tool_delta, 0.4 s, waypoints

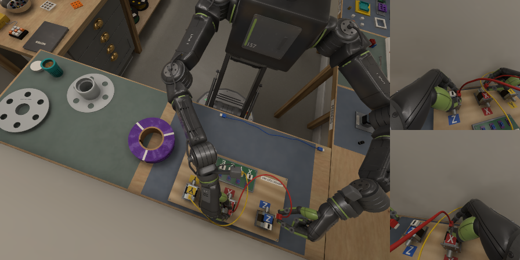R 148 623 -49, 64 71 -29, -41 -1 -91, 3, tips 14 34 125, 16 59 126, 7 45 63, -10 43 56, -22 42 51. L 307 583 -64, -68 71 17, 25 0 97, 3, tips 14 -34 125, 16 -59 126, 7 -45 63, -10 -42 56, -22 -41 51. Base. Camera 717, 6 94 34, 100 -7 0

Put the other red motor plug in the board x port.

R495500505500500500497t502512497i501489497m500500500r500500500l501499501 L500500500500500500498t502488497i500511496m500500500r500500500l500500500 B500500500
